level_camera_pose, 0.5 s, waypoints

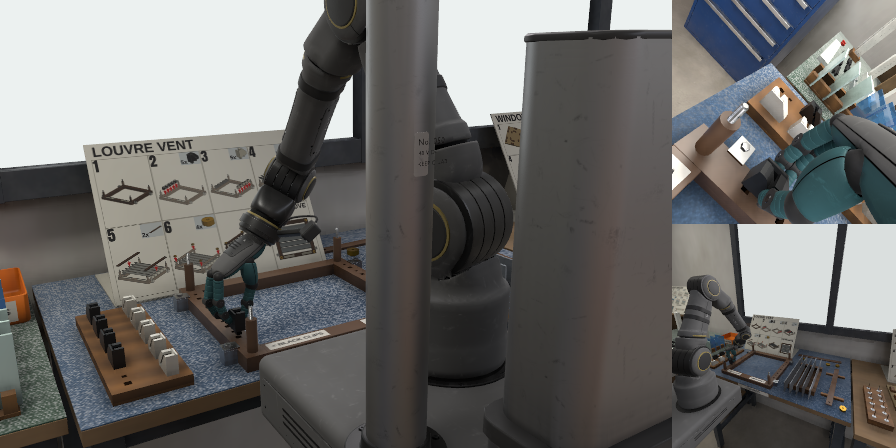R -152 366 852, 1 100 -1, -85 0 -53, 11, tips 13 27 104, 18 51 105, 4 51 105. Base. Camera 421, 0 26 96, 100 1 0
R462591463501600499415500447011t500500500i500500500m500500500 B500500500

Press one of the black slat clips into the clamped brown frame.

R462596463501600498415500447000t501514495i499490497m500496498
